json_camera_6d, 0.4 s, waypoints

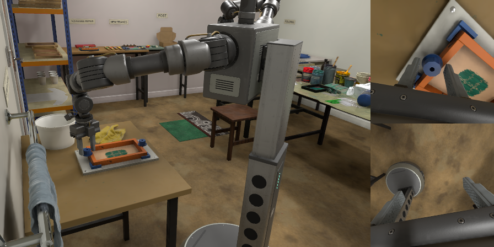R 219 -375 1758, -4 93 37, 49 -31 82, 110. L -410 110 1244, -3 93 37, 62 -27 73, 46. Base. Camera 643, 4 -93 -37
{"right": {"position": [0.219, -0.375, 1.758], "rotation": [-0.871, -0.219, 0.439, 0.488, -0.307, 0.817], "gripper": 0.110}, "left": {"position": [-0.410, 0.110, 1.244], "rotation": [-0.780, -0.253, 0.572, 0.624, -0.268, 0.734], "gripper": 0.046}, "base": [0.000, 0.000, 0.000]}

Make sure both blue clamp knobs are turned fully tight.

{"right": {"position": [0.219, -0.375, 1.758], "rotation": [-0.871, -0.219, 0.439, 0.489, -0.306, 0.817], "gripper": 0.110}, "left": {"position": [-0.410, 0.110, 1.244], "rotation": [-0.344, -0.362, 0.866, 0.938, -0.097, 0.332], "gripper": 0.000}, "base": [0.000, 0.000, 0.000]}
